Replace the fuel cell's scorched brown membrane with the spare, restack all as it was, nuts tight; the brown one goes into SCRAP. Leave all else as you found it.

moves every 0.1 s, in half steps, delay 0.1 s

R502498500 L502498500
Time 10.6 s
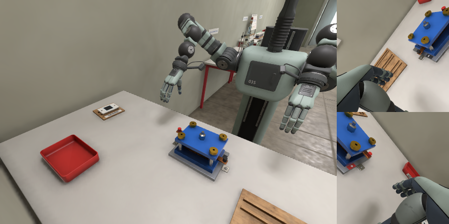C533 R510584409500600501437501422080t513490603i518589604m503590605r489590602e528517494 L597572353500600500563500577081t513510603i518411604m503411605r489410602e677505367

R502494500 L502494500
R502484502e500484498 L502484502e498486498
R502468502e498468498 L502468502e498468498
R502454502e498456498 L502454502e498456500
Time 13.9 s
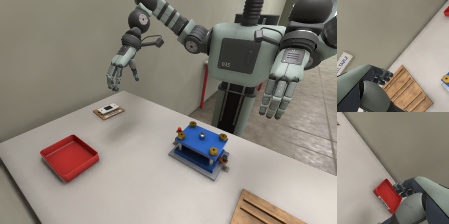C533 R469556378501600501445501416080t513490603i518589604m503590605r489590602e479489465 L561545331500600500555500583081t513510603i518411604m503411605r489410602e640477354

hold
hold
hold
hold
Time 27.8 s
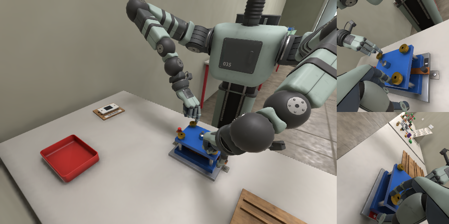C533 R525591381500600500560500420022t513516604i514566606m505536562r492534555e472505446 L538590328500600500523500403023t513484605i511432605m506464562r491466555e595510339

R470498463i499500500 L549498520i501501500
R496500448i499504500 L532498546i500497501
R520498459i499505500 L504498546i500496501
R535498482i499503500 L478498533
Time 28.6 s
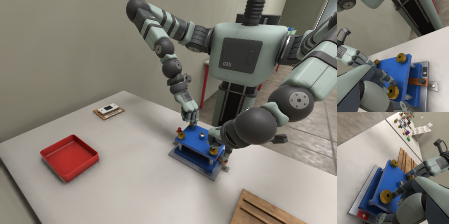C533 R524591373500600500559500419023t513517604i511568605m505536562r492534555e474504439 L541590335501600501522500403022t513483605i514433606m506464562r491466555e597504341

R496502542i503489500 L490500461i498509499
R474502547i502486500 L506500450i500513499
R457500526i501484499 L532500461i502515499
R450498492i500490499 L553498488i502512498
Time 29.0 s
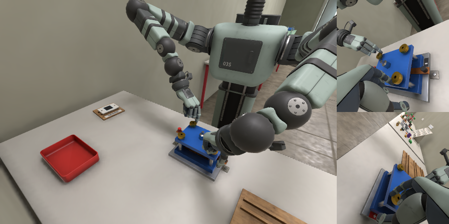C533 R525591381500600500560500420022t513516604i514565606m505536562r492534555e472504446 L538590328500600500523500403023t513484605i511433606m506464562r491466555e595510339

R470498463i499501500 L549498520i501501500
R496498448i499504500 L532498548i500496501
R520498459i499505500 L504498548
R535498482 L478498533
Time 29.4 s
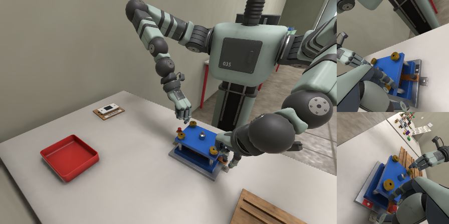C533 R518591375500600500559500420019t513517604i513559605m505537562r492534555e472505444 L546590331500600500523500403019t513484605i513441605m506464562r491466555e600503340

R538498504e505502482 L465498512
R533500520 L466500498
R527500531 L471498485
R516500535i502494500 L475498477
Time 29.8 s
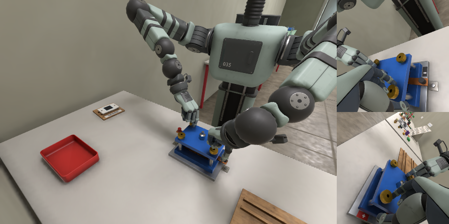C533 R525591373500600500559500419023t513517604i511567605m505536562r492534555e474504440 L541590335501600501523500403023t513483605i514433606m506464562r491466555e597504341

R496502542i503489500 L490498463i499510499
R474502545i502486500 L506498450i500513499
R457500526i500484499 L532498461i502516499
R452498492 L553500488i502512499
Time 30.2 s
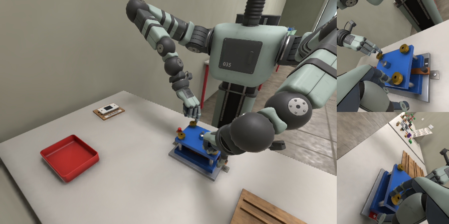C533 R525591381500600500560500420022t513516604i514565606m505536562r492534555e472505446 L538590328500600500523500403023t513484605i511433605m506464562r491466555e595510340

R470498465i499501500 L549498520i501501500
R494498448i499504500 L534498546i500496501
R520498459i499504500 L504498548
R537500482 L478498533
